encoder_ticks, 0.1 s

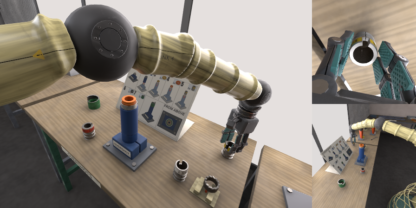R joints 108 39 -33 39 23 -68 6, 724 -933 73, 0 0 -100, 87 49 0, 46. Torso joints 622. Camera 209 -712 520, 83 16 -53, 23 -97 7
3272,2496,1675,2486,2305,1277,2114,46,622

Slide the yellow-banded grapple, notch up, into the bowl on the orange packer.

3336,2475,1651,2542,2284,1280,2093,32,622
